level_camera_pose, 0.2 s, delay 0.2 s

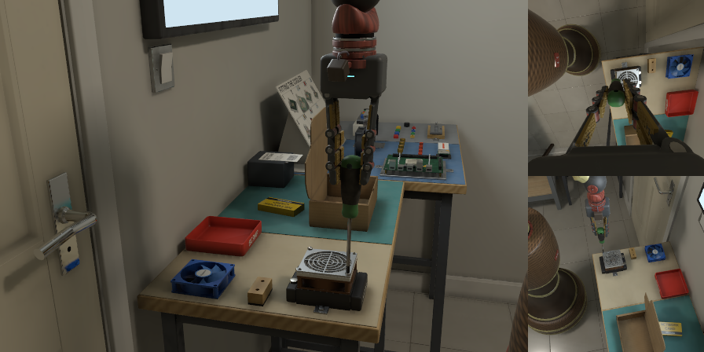R 130 256 821, -1 100 0, -93 -1 37, 31. Camera 506, -1 30 95, 100 3 0
R532564455499600500407499537031

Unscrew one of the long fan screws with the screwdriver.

R532565455500600500414500449019
